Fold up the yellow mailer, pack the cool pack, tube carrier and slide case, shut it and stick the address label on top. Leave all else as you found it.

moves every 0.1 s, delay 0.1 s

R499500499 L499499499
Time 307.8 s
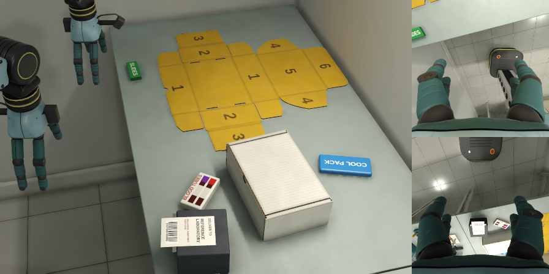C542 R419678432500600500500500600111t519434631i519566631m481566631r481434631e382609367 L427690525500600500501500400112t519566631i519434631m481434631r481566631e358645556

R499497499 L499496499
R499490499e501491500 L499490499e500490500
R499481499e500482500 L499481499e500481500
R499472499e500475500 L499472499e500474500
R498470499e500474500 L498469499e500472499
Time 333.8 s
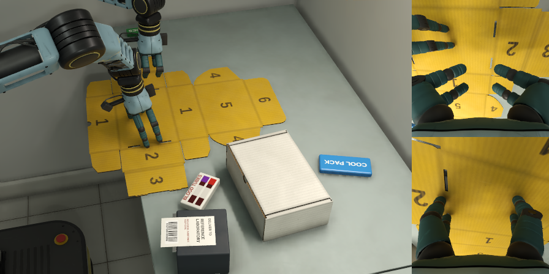C542 R453744529512599506457499590111t519433631i519563632m481566631r481434631e435638470 L455729567495600492477507597040t519528612i519472612m481472612r481528612e390674606

Ri500497501
Ri500497501
R499505499i500498501
Rt499503501
Ri500499501
hold
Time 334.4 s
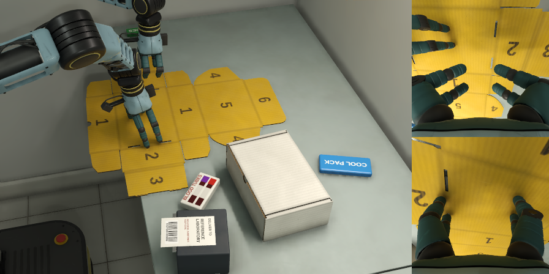C542 R453744529512599506457499590111t518434631i519564632m481566631r481434631e435638470 L456728567495600492477507597040t519528612i519472612m481472612r481528612e390674606

Ri500499501
R500500500500500500500i500499501
R500502500i500500501 L494501502498500500500
R500505500t500502501i500501500e502507499 L486502505496501500500
R499507499e502508499 L474505509492501500500
L463507513489501500500
Ri500501499 L456509516487502500500
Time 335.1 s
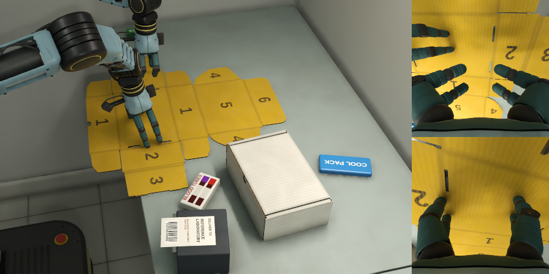C542 R453744529511599506457499590111t518434631i519565632m481566631r481434631e436639469 L450729569495599486477513597040t519528612i519472612m481472612r481528612e382675612

L453510517486502501500
Rt501502501 L451510517485502501500
Ri500502499 L451511518484502501500
L451510518484502501500
L451510518485502501500
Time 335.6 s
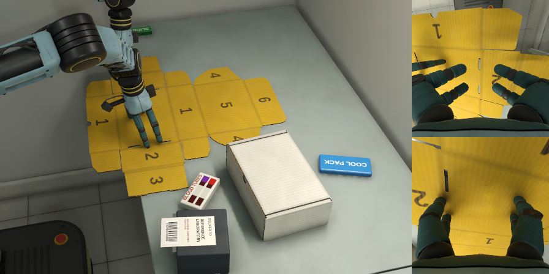C542 R453744529511599506457499590111t518434631i519565631m481566631r481434631e436639469 L431733575495594467480531593040t519528612i519472612m481472612r481528612e364674622

L454513516486502501500
Ri500503499 L460519514488502500500
L472526510491501500500
L484530505
Ri500503499 L493530501
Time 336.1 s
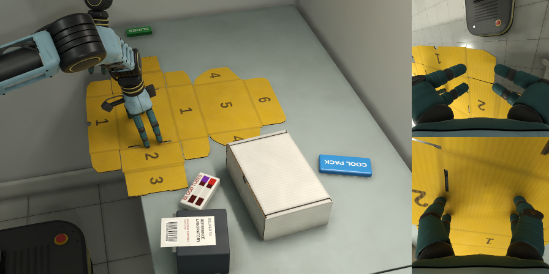C542 R453744529511599506457500590111t518434631i519565631m481566631r481434631e436640469 L413740581494586450482549585040t519528612i519472612m481472612r481528612e346668626

L497528499
Ri500503499 L500520495
Ri500504499 L502510489
L504501482
L504496479
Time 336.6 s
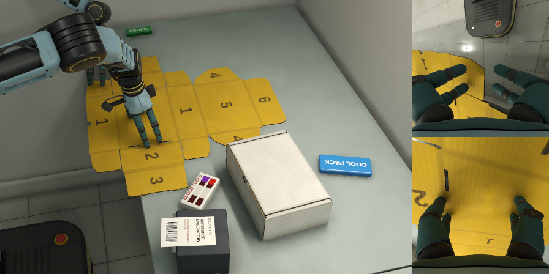C542 R453744529511599506457500590111t518434631i519566631m481566631r481434631e436639469 L411751581493585448482550585040t519528612i519472612m481472612r481528612e348672625

L505485481500501497500
L505472485501502494500
Rt501503502i500502499 L505463485501503490500
L505461478501503489500
L505468469501504488500
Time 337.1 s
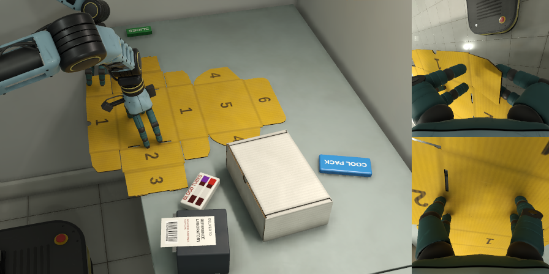C542 R453745529511599505457500590111t519434631i519567631m481566631r481434631e436639470 L414743573498586449487550586040t519528612i519472612m481472612r481528612e347670626

L506476462502504488500
L506489457501505489500e511506498
L507500455501505491500r500499499
Rt501504501i500501500 L506513457501507493500
L505523462501508494500
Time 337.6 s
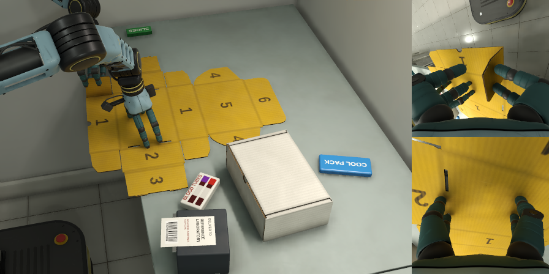C542 R453744529512599505457500590111t519434632i519567631m481566631r481434631e436640470 L416734558509587451500549587040t519528612i519472612m481472612r481529613e349670625

Rt501504500 L504528470501507495500
L502528480500506496500
L500520489
Ri500499500 L499511496500502499500
L499498499t500501501
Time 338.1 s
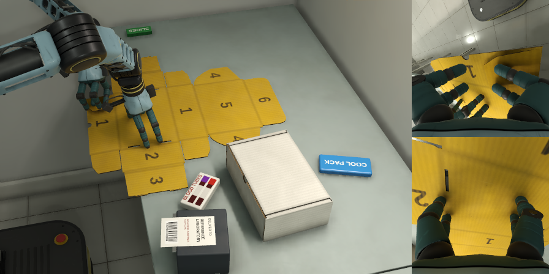C542 R454745529512599505457500590111t519434630i519568631m481566631r481434631e436640470 L418745546510586451512548587039t519527612i519472612m481472612r481528612e356680621

Rt500503502 L500487501500499501500r500501501
L500472505500497501500
Ri500499501 L501458509500496502500
Rt500504502 L501453520502495503500
Ri500499501 L503455533503494505500
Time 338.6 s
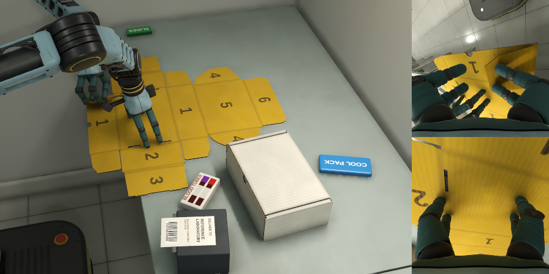C542 R453745529512599505457500590111t519433631i519567631m481566631r481434631e436640470 L418737547511587451510548587040t519528613i519472612m481472612r481528612e355677623

L509463544505492506500
L518473550506492506500
Ri500498501 L530485549508492506500
L541495545508492505500
Rt501505502 L547501541509492505500
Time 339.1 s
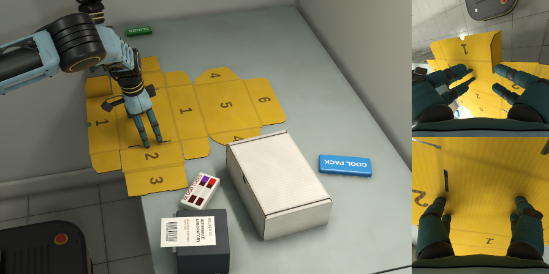C542 R453745529512599506457500590111t518433631i519567631m481566631r481434631e436640470 L425723568509591460496541591040t519528613i519472612m481472612r481528612e355669625

L550504540509492505500
L552508538508492504500e540508487
L552512535507493503500
L552520530505494502500
L551527524
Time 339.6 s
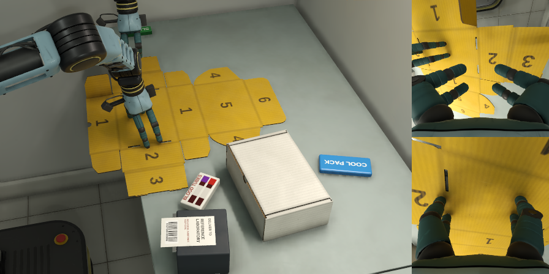C542 R453744529512599505457500590111t519434631i519567631m481566631r481434631e436639470 L445725583506595469484531594040t519528613i519472612m481472612r481528612e368672621

Ri500497501 L549533518501498500500
L546536513500499499500
L538533509500499499500
L529527506500499499500
L519517504
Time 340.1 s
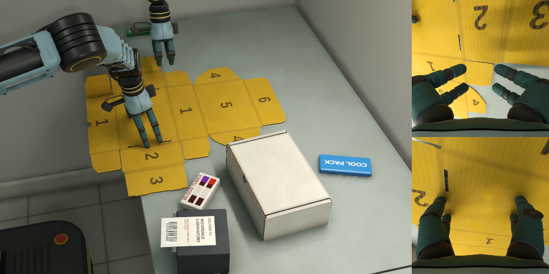C542 R453745529511599505457500590111t519433631i519567631m481566631r481434631e436639470 L466740592505595470480531593040t519528613i519472612m481472612r481528612e389678606

hold
hold
Ri500496501
Rt500506502
hold
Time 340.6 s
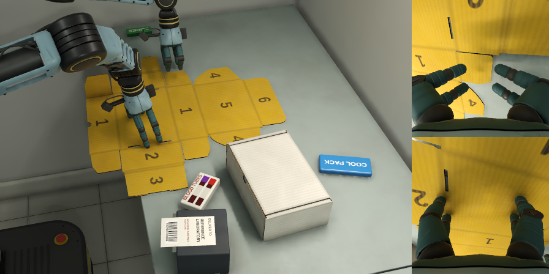C542 R453745529512599505457500590111t519433631i519566631m481566631r481434631e436639470 L470743593506595470480531593040t519528613i519472612m481472612r481528612e391678603

L500500499
L500501499
L500506498
Ri500496502 L499511497
L499513496
L500510494
L501506492
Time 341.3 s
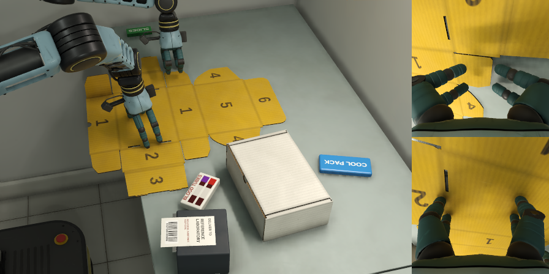C542 R453745529512599505457500590111t518434631i519567630m481566631r481434631e436639470 L470746592506595470480530593040t519528613i519472612m481472612r481528612e391679602

Ri500495502 L501501491
L501495492
L501489495499500500500
L501484496498500499500
Rt501507503 L501479494497500499500t500499499
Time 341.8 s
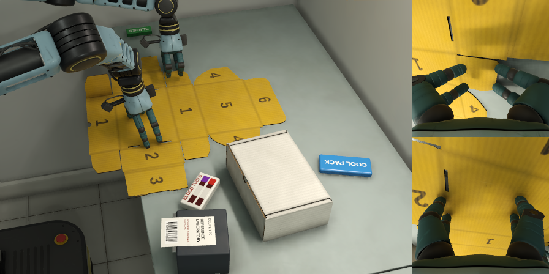C542 R453745529511599505457500590111t518433631i519566631m481566631r481434631e436639470 L470746590506595470480531593041t519529613i519472612m481472612r481529613e391679602

L501476491496500499500
Ri500495503 L502474488494500499500r500499499
L503474483493500499500
R499507499 L504475478491500498500t500499499e501494502
Ri500495502 L505477472490500498500
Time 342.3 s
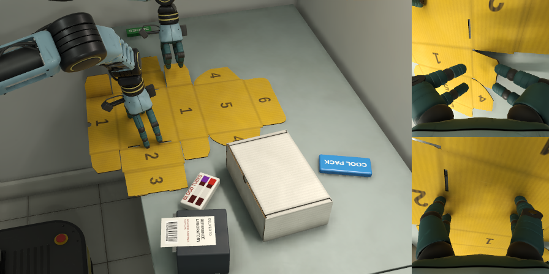C542 R453744529511599506457500590111t519434631i519566631m481566631r481434631e436639469 L471736587508593464480537591040t519528612i519472612m481472612r481528612e390678604

L506482468490500498500
L507489463491500499500
Rt500508502 L508497461493500499500
Ri500495501 L508509459t500501501
L508520461t500502502r500502502
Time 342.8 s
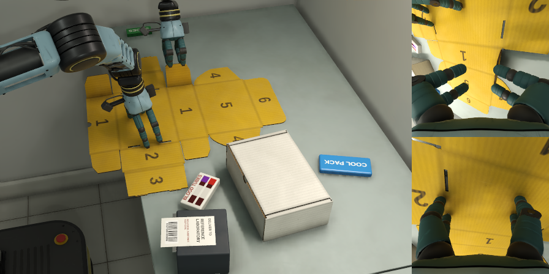C542 R453744529512599506457500590111t519434631i519566631m481566631r481434631e436640470 L474728572510587452482549585037t519526610i519472612m481472612r481526610e393678602

L507531467t500504503r500504503
L505538474t500506504r500506504
Ri500494502 L504535480t500505502
L502527486t500503501r500502500
L500517492
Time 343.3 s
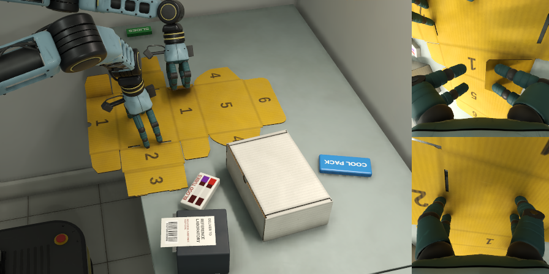C542 R453745529511599505457500590111t519434631i519567631m481566631r481434631e436639470 L477739560510587451482550585041t519529613i519472612m481472612r481528613e396682595

L500506497r500500499
Rt501508503i500494503 L500495500
L500486501
L499474502t500501500
L498466501501500500500
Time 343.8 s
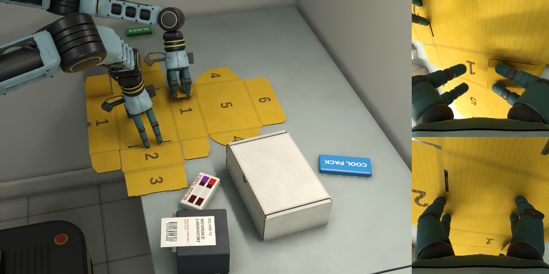C542 R453745529511599506457500590111t519434631i519567631m481566631r481434631e436639470 L477741558510587451482550585041t519529613i519472612m481472612r481528612e396682595

L494464497504500501500t500500499e498485514
Rt500508504i500493503 L491466491506500501500
Ri500493502 L489474489507500502500t500499499
L491482489507500502500
R500507499 L494491493
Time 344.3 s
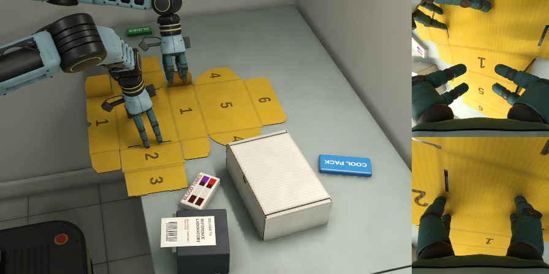C542 R453744529511599505457500590111t519433631i519566631m481566631r481434631e436640470 L474727556510590458481543588040t519528612i519472612m481472612r481528612e395677600

L498496496
hold
Rt500509502
hold
hold
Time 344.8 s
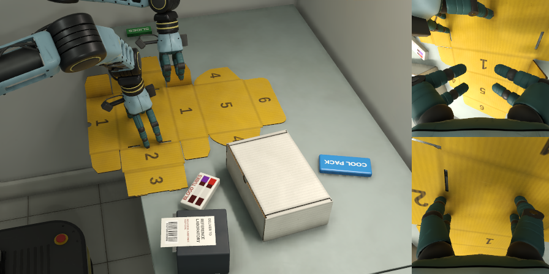C542 R453744529511599505457500590111t519434632i519566631m481566631r481434631e436640470 L473725555509591460481540589040t519528612i519472612m481472612r481528612e395677600

hold
Ri500493503
L501501499
hold
hold
L500500500
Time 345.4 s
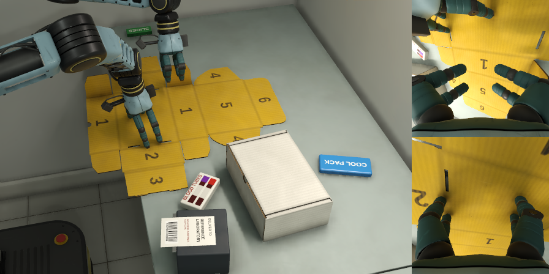C542 R454745529511599505457500590111t519434631i519567631m481566631r481434631e436640470 L473725555509591460481541589040t519528612i519472612m481472612r481528612e396677599

Ri500492503
Rm500499500r500501500 Lt500501501i500499501m500499501r500501501
R502498501501501499500t500515501i500486501m500488500r500512500 Lt500512512i500486515m500486515r500514515
R507484503501502499500t500513500i500487500 Lt500513518i500487518m500487518r500513518
R507475501503504500500t500512500m500489500r500511500
R500474494505504502500t500510499i500490499m500490499r500510499 Li500493508m500493508r500507508
R491481488506504504500t500511496i500489500m500489500r500511500 Lt500503503
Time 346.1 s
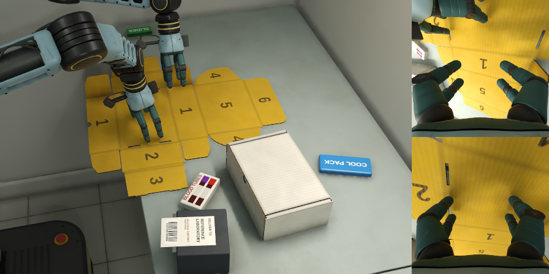C542 R456741530512599506459499591091t519447631i519555632m481555632r481445632e436637468 L474726555508591460480541589065t519541628i519460628m481460628r481540628e396677599

R487488484506503505500t500512492i500488496m500489496r500511496
R487493484506503505500t500516484i500488489m500488488r500512488
R487495485506503505500t500514484i500485484m500485484r500515484
R486496485506503505500t500505493i500486484m500486484r500514484 L495502498502502500500
R486496484505503505500t500504495i500495493m500495493r500505493 L488506496506506500500
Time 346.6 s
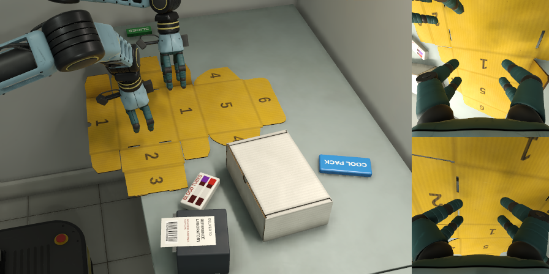C542 R451735524505599515465487593050t519469615i519536621m481535620r481465620e437631457 L474726555509591460481541589072t519544631i519456631m481456631r481544631e395677600

R486496483505502505500i500495494m500495494r500505494 L477513493512510500500
R486496482506502506500t500506497i500495499m500495499r500505499 L468519491518515500500
R485498481506502506500t500512494i500483493m500483493r500517493 L461523489522518501500
R485499479506502507500t500504499i500494498m500494498r500506498 L458525488524520501500
R485501478506502507500t500497501i500502499m500503499r500497499 L462525489521518501500
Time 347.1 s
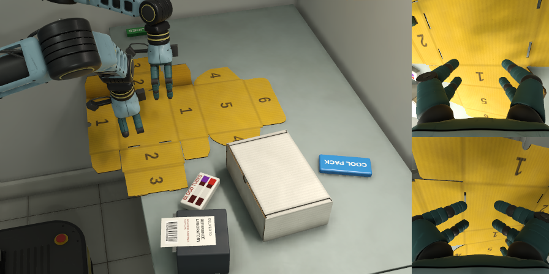C542 R445733517499597523469478592034t519475612i519526613m481526613r481474613e438629448 L464732553503597477496523597072t519544631i519456631m481456631r481544631e394677601

R486503476507501508500m500508501r500492501 L470525492516514501500
R486504476507501508500 L481523495510508501500
R486505475506500509500 L490521497
R485505475506500509500 L496518499502501500500
R485505475506500509500i500501500e494525454 L498516500
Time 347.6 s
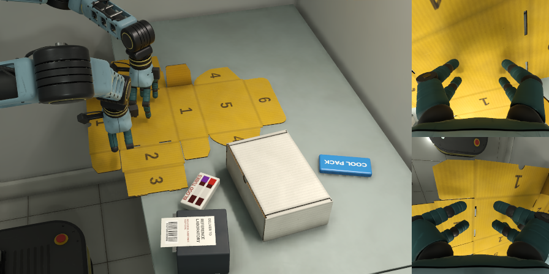C542 R439734507489594533474465590038t519472612i519527612m481528612r481472612e438632432 L452742550500600500514500599072t519544631i519456631m481456631r481544631e394680599

R485505475506501508500e491530453 L499512500
R486506475506501508500e487532452
R489510476506501508500e485533459
R490516479505500508500e485532465
R491523485504500506500e489532477
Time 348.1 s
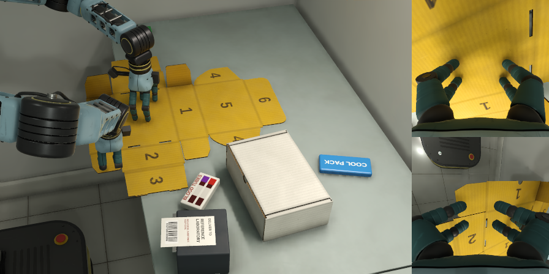C542 R433737497478588542480454586039t519472612i519528612m481528612r481472612e434644413 L452745550500600500514500599072t519545631i519456631m481457631r481545631e394681599

R494528492e494531490 Lr500499500e499505498
R497530497e498528497 Le500501499
R499527500e499525501 Lm500499500
R499520505e501520505 Li500499501
R498510512 Lm500499501r500498501
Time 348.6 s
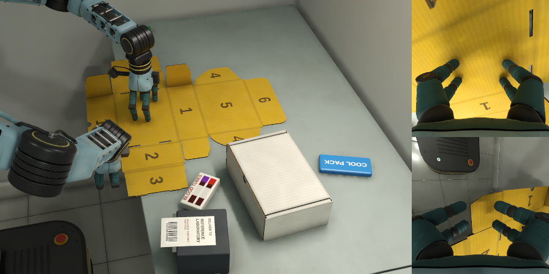C542 R430749493473585545482450585039t519472612i519528612m481528612r481472612e431659408 L452745550500600500514500599072t519544631i519456631m481456631r481545631e394680599

R496501518
R497495520500500499500 Lm500498501
R498484519501499497500 Lt500499501
R500472515502498493500 Li500499501r500498500
R498463517503498491500
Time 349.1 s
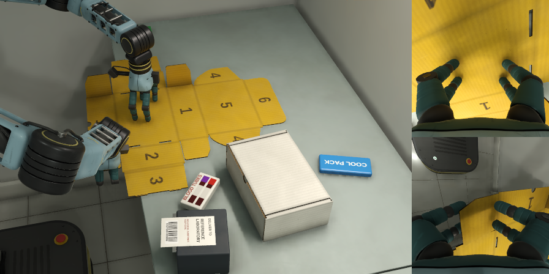C542 R429749499474585545481450585039t519472613i519528612m481528612r481472612e433660412 L452745550501600500514500599072t519544631i519456631m481456631r481544631e394680599

R495462522503497489500 Li500499501r500498500
R492469531503497489500
R490478538503496489500e512493523
R490489542503496490500e513505530 Lt500499500i500498500m500498500e499503499
R489500543503494491500e512518534
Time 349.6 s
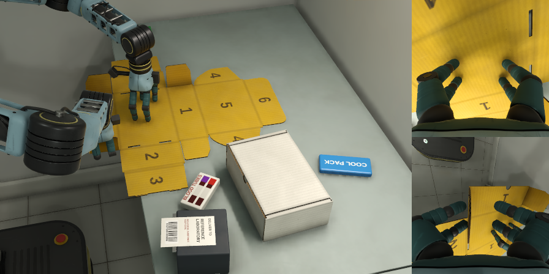C542 R426734511486587548469451581039t519472613i519528612m481528612r481471613e437653419 L452745550500600500514500599072t519544631i519456631m481456631r481544631e394680599

R490513541502493493500e509531532
R490524536502492494500e504541528
R492528527502493495500e499542521
R494528518502494496500e496536514
R497521509
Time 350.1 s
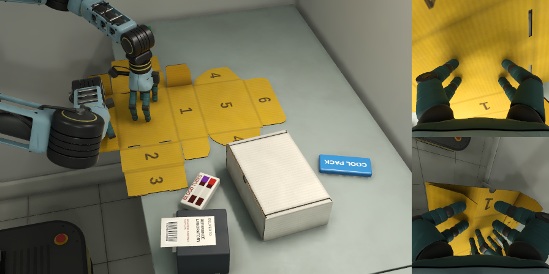C542 R423740526490587549457452576039t519472612i519528612m481528612r481472612e439664430 L452745550500600500514500599072t519544631i519456631m481456631r481543631e394680599

Lr500500501
R501494499500500500500
R502476497500502501500r500499501
R505460490499504502500t500499500
R509451483498505503500t500499500e500470477
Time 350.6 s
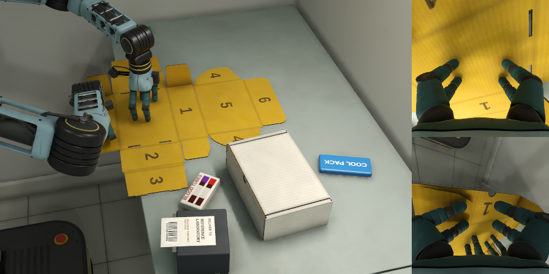C542 R422742528490587549454452575039t519473612i519528612m481528612r481472612e438668430 L452745550501600500514500599072t519544631i519456631m481456631r481543631e394680599

R515454473496506503500 Li500499501r500501500
R522461464494507503500
R532473462492508503500
R542484465491508503500
R551494473490508502500
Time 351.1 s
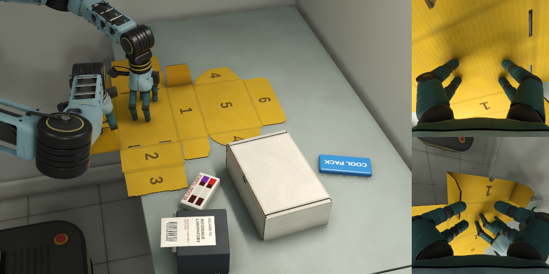C542 R431723515492590544464456583039t519472612i519528612m481528612r481472612e435656416 L452745550500600500514500599072t519544631i519456631m481456631r481544631e394680599

R556500479490508502500 Lr500501500
R558504483490507501500
R559506485491507501500e506495513
R559510487492507501500e508498519
R559514490493506500500e508502521
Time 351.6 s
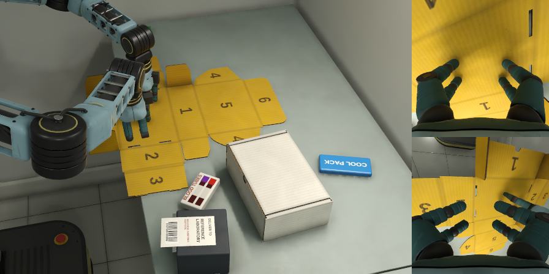C542 R455724506493595532475467591039t519472612i519528612m481528612r481472612e437654419 L452745550500600500514500599072t519544631i519456631m481456631r481544631e394680599

R557522495495505500500
R554529499498503500500 Lm500498500
R549534503500502500500 Lr500502500
R544536505502501499500
R536532506502501499500
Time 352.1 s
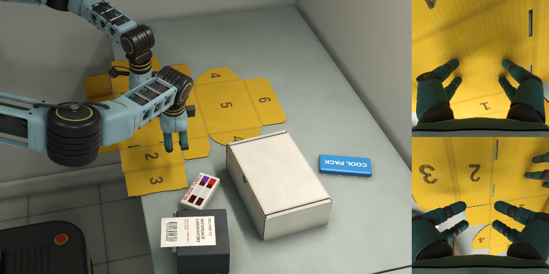C542 R477733504493596528480471594039t519472612i519528612m481528612r481472612e439659429 L452745550500600500514500599072t519544631i519456631m481456631r481544631e394680599

R527525505502501499500
R517516503 Li500498501
Lt499500501
R503503501
hold
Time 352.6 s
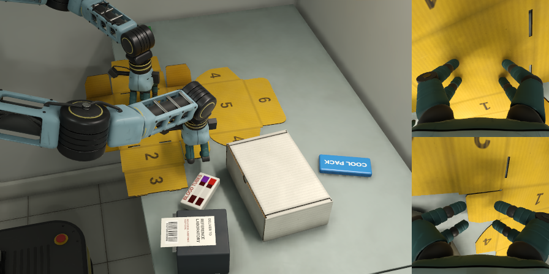C542 R488743506493595530481469593039t519472612i519528612m481528612r481472612e440667439 L452745550500600500514500599072t519544631i519456631m481456631r481544631e394680599

Lm500498500
Li500498500r500499500
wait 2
R501501502
hold
R501501502
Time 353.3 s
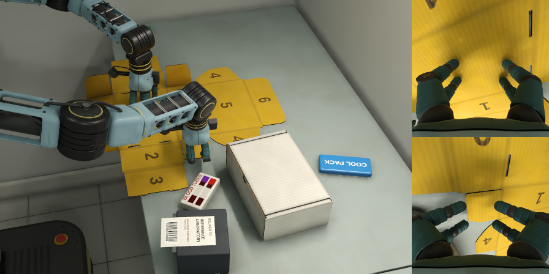C542 R488743506494595530481469593039t519472612i519528612m481528612r481472612e440667439 L452745550500600500514500599072t518544631i519456631m481456631r481544631e394680599

Lt500499500m500499500
hold
hold
R500506500
R500511499
R500513500500499500500
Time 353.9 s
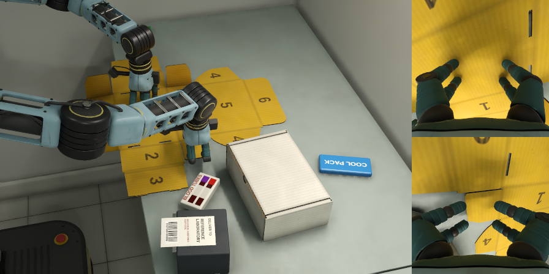C542 R489745507494595530481469593039t519472612i519528612m481528612r481472612e440668440 L452745550500600500514500599072t518544631i519456631m481455631r481544631e394680599

R500511503 L499509500
R499507506 Li500498501m500500501
R498503508
R498496507
R499491505
